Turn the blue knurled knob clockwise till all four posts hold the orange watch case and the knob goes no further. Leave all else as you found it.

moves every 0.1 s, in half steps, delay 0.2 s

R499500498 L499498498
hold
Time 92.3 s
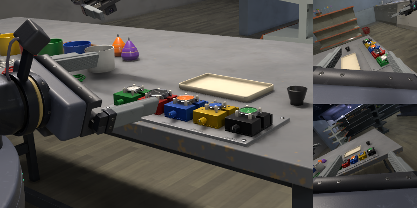C518 R486546413570507571565536433110e408475389 L479538552553513416418532454110e398490558

Re507498507
hold
Re512496514
R497498499
Re515496514
hold
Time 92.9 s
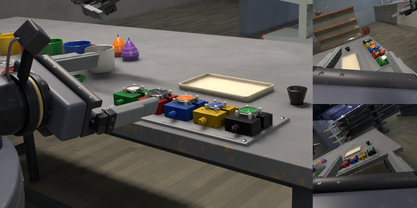C518 R487546413570507571565536433110e410475392 L479538552553513416418532454110e398490558

Re516496513
Re517498515
Re517498515
R499500503500500500460
R500500517496498501460
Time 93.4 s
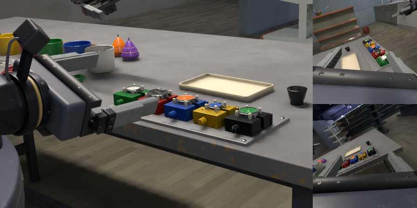C518 R486546413570507571565536433110e414474395 L479538552553513416418532453110e398489558

R500502539491498501460
R502506571484496501500
R505510596478494503460e463496566
R505514608476494504460e457500568
R504516606476494504460e457504554
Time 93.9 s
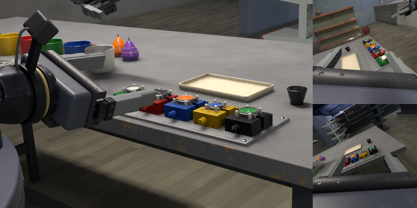C518 R487547425568514572566531432080e409473405 L479538552553513416418532454110e398489558

R505518603476494504460e463506537
R507520604476494504462e476504528
R509524605476494504500e492504532
R509528603476492504500e503506551
R511534601476492504500e506514590
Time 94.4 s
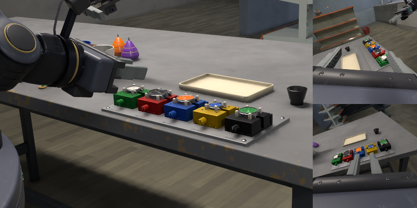C518 R490552453563533571569518430008e402474416 L479538552553513416418532453110e398489558

R514544599475494502500e508522615
R515556594475494502500e516530620
R515562579479494505500e521536606
R514564556482494505500e526538591
R512554533485494503500
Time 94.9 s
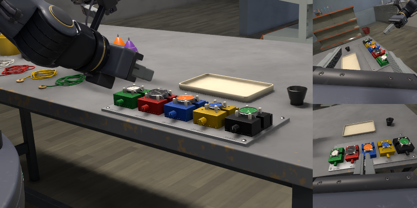C518 R493564479557550565573505432003e405480443 L479538553553513416418532453110e398489558

R509536513491496501500
R506524505496498501500
hold
R499502498
hold
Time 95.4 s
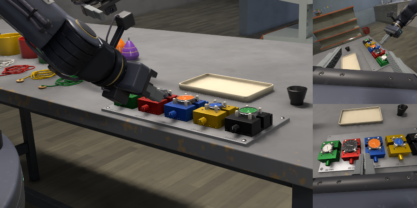C518 R496575486554557562575500434003e410486454 L479538553553513416418532453110e398489558

hold
hold
hold
R498496497
hold
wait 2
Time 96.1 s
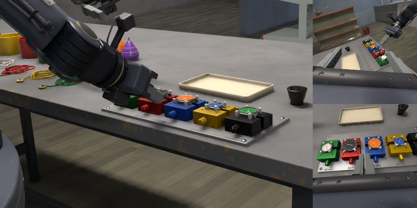C518 R496575486554557562575500434003e409485453 L479538553553513416418532454110e398489558

R504504499
R512510499
R515514497
R514516495
R513514494
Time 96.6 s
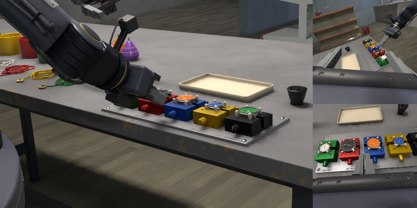C518 R498577486554557562575500434003e412487456 L479538553553513416418532453110e398489558

R513510491
R514504488500500500500
R514502485
R516502482
R518502480
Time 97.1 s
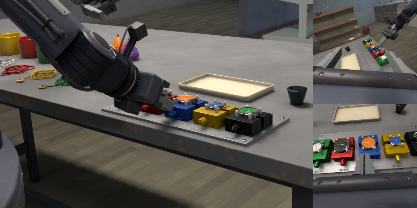C518 R501579484554557562575501434001e417489458 L479538553553513416418532453110e398489558

R521504478
R516504482
R511498488
R504490495
R490488507
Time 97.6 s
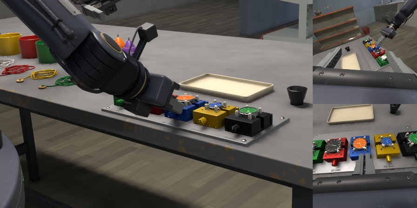C518 R505579480554557562575501434003e422488457 L479538553553513416418532454110e398489558

R475490517
R469498521
R473506521
R487510509
R499510498
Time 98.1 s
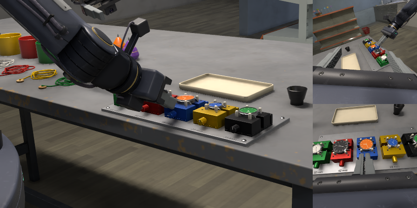C518 R501578485554557562575500434003e415488458 L479538553553513416418532454110e398489558

R509506489
R513502484
R516502482
R518502480
R520506479
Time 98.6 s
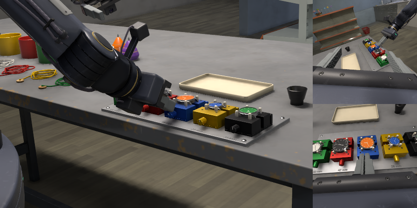C518 R502578483554557562575501434002e418489458 L479538553553513416418532453110e398489558

R516504482
R511498488
R504490495
R490486507
R475490517
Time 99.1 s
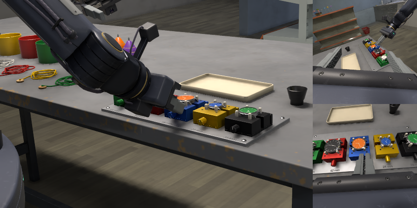C518 R506578480554557562575501434003e421488457 L479538553553513416417532454110e398489558

R470498523
R473506521
R487510509
R499510498
R509506489
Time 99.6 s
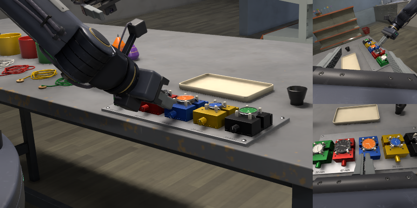C518 R500578485554557561575500434003e415489458 L479538553553513416418532453110e398489558

R513502484
R516502482
R518502480
R520506479
R516504482
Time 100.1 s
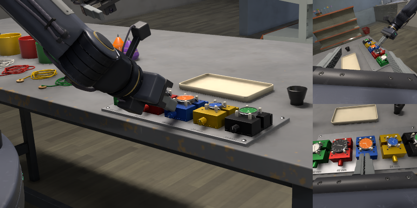C518 R503578482554557562575501434003e419489458 L479538553553513416418532453110e398489558

R510498486
R503490493
R490488507
R476490518
R470498523
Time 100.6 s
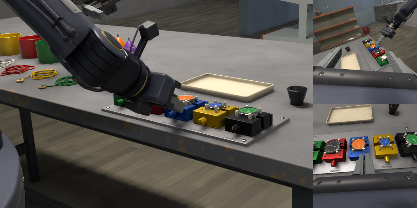C518 R505578481554557562575500434003e420488457 L479538553553513416418532454110e398489558

R473506521
R487510509
R501510497
R509506489
R513502484
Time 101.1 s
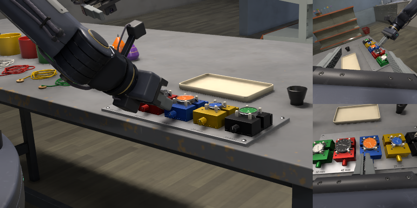C518 R500579485554557562575500434002e415489459 L479538553553513416418532453110e398489558

R516502482
R518502480
R523504477
R523504477
R523500477
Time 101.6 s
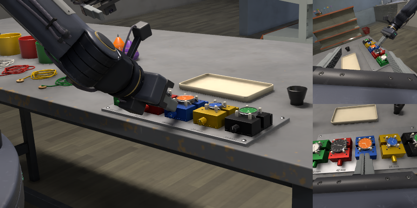C518 R503578482553557563576501435005e420489458 L479538553553513416418532453110e398489558

R523494480497502499500
R521490481
R515486483
R508490487
hold
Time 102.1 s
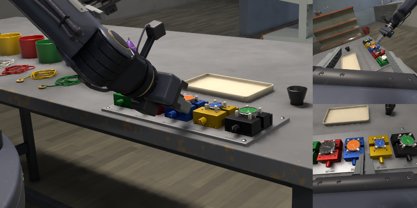C518 R509577477554558561575500434003e424488456 L479538553553513416418532454110e398489558

hold
hold
R489496505498500497516
R478494515496500493500
R470496520493500490500
R467500522489500488500
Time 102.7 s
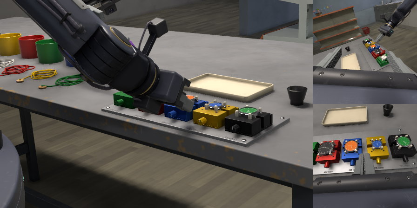C518 R508576478555558560575498434003e421488456 L479538553553513416418532453110e398489558

R471508517488500486500
R481512511488500486500
R491516501489500488500
R498514497492500491500
R501514497496500493500
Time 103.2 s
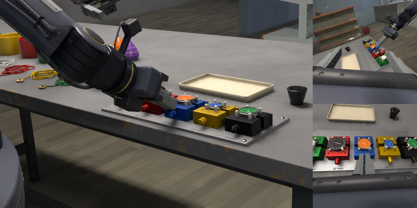C518 R502578482561557555574483435012e409494465 L479538553553513416418532454110e398489558

R501512497
hold
hold
hold
R499500498500500500490
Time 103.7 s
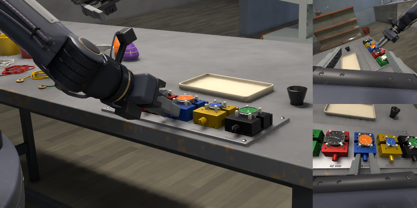C518 R502581482563556553573479435019e408497469 L479538553553513416418532454110e398489558

hold
hold
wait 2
R498498497500500500496
R498498497506500505495
R498498497517500518500
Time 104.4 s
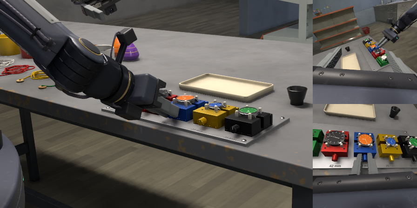C518 R502581482564556553573478435012e408498469 L479538553553513416418532454110e398489558

R498498497524500528500
R498498497526500531500
R499498496527502530500
R499498496527500530500
R499498496520500523500
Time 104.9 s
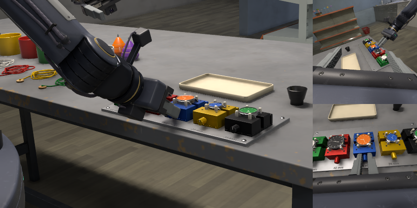C518 R502581482551557564575508434012e422489458 L479538553553513416418532453110e398489558

R499498498511500512500
hold
hold
R498496497500500500540
R497494495500500500540
R496488491500500500540
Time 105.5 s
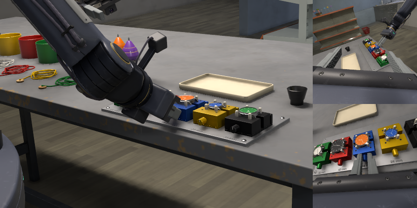C518 R502581482545556570573522435012e429487454 L479538553553513416418532454110e398489558

R493478486502500499540
R491464477500500500534
R489448469
R485432460e453454413
R482428456e447458401
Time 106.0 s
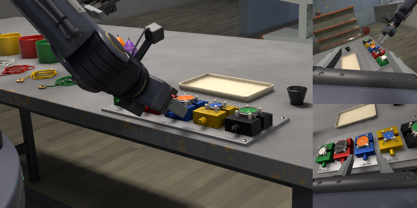C518 R501574477544556570573522435060e424482445 L479538553553513416418532454110e398489558

R486438461e453470413
R490452471
R494474485
hold
hold
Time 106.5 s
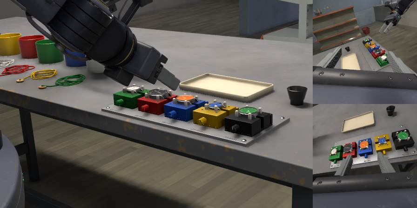C518 R498560469544556570573522435060e413475426 L479538553553513416418532454110e398490558

hold
hold
hold
R498500497
hold
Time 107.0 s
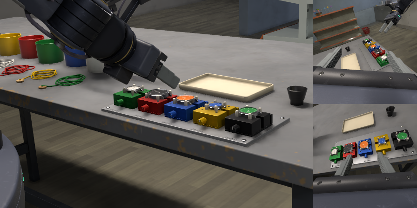C518 R498560469544557569573522435060e413475426 L479538553553513416418532454110e398490558

hold
hold
hold
hold
hold
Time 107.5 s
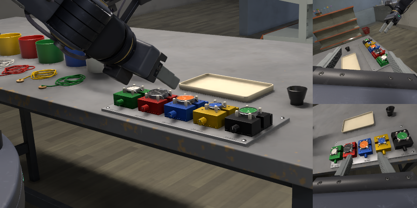C518 R498560469544557569573522435060e413475426 L479538553553513416418532454110e398490558

done
